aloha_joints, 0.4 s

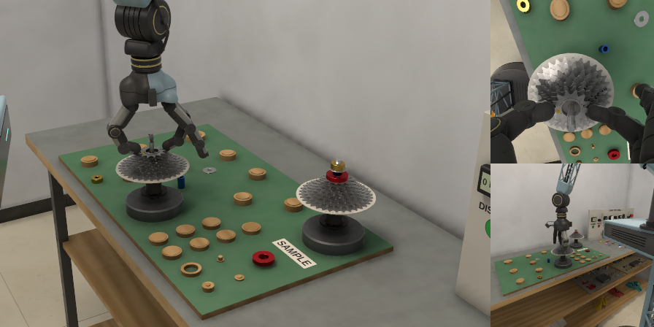R joints -43 33 2 125 -5 21 48, 433 366 150, 2 0 -100, 100 3 2, 44, tips 0 -36 158, 30 100 173, 0 31 160, -30 100 174. Torso joints 602. Camera 300 -976 740, 22 88 -42, 97 -24 1
[-0.747, 0.574, 0.040, 2.187, -0.094, 0.370, 0.836, 0.29, 0.000, -0.036, 0.158, 0.030, 0.100, 0.173, 0.000, 0.031, 0.160, -0.030, 0.100, 0.174, 0.602]

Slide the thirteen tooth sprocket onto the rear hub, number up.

[-0.748, 0.574, 0.040, 2.187, -0.094, 0.369, 0.836, 0.31, 0.000, -0.038, 0.161, 0.030, 0.100, 0.173, 0.000, 0.033, 0.160, -0.030, 0.101, 0.173, 0.602]
